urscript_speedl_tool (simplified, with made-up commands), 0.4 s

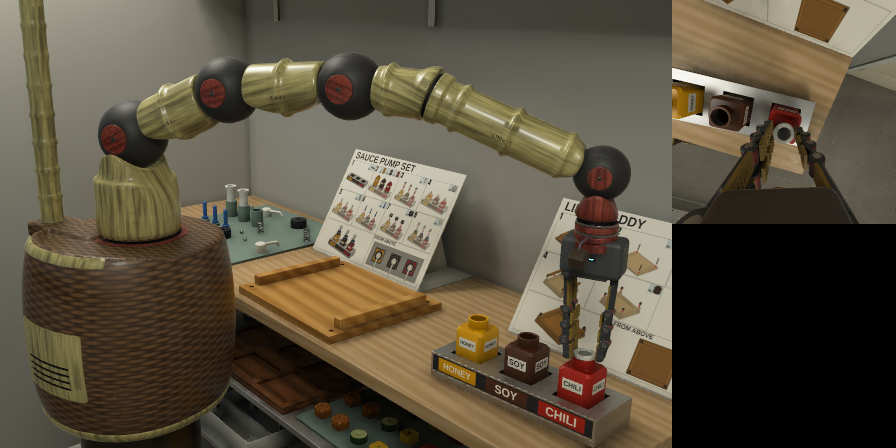R 395 525 1133, 0 100 0, 85 -1 -53, 33. Base. Camera 664, 0 28 96, 100 0 0

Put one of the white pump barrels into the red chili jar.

speedl(in_tool([0.000, 0.000, 0.000, 0.00, 0.00, 0.00]), a=5)
rq_move(154)
set_base([0.000, 0.000, 0.000])
